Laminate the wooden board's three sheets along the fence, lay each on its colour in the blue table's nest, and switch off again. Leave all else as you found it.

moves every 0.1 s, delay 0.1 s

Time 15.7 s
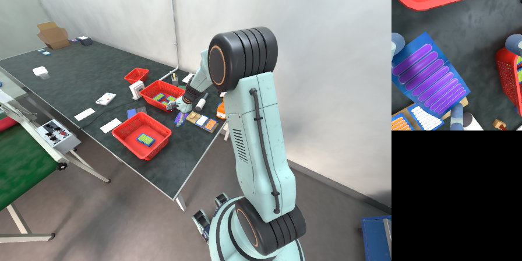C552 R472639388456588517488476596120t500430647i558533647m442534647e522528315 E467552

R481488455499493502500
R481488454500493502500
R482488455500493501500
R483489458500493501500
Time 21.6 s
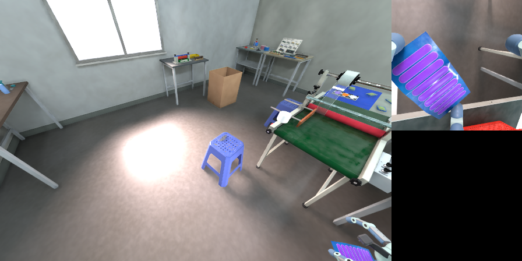C542 R624633266510586549594475524120t500430647i558533647m442534646e563519204 E560542

B527515500
B532518500
B537521500
B540522500
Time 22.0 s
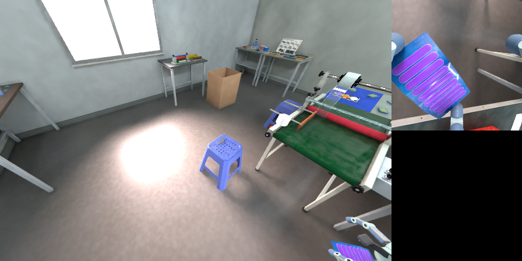C542 R624633266510586549594475524120t500430647i558533647m442534646e564519206 E560542

B544524500
B548527500
B551528499
B555530499
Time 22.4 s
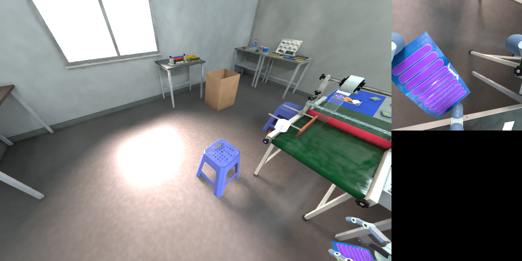C542 R624633266510586549594475524120t500430647i558533647m442534646e564519207 E560542

B557532500
B558532500
B561534500
B563535500
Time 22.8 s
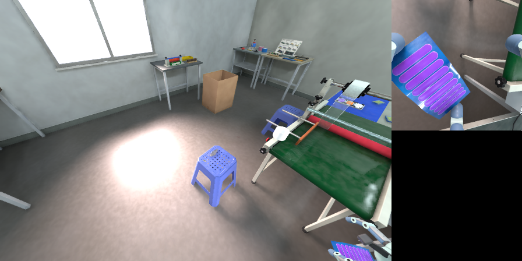C542 R624633266510586549594475524120t500430647i558533647m442534646e563519204 E560542

B564535500
B564535499
B564535499
B564535500
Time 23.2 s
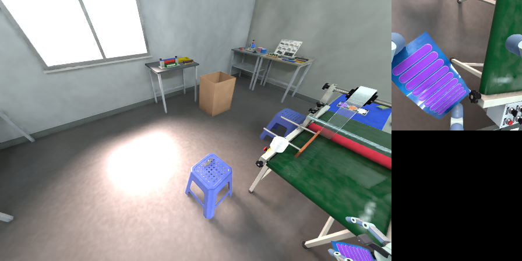C542 R623634266510586549594475524120t500430647i558533647m442534646e565519207 E560542

B563535500
B562534500
B561533499
B558532499
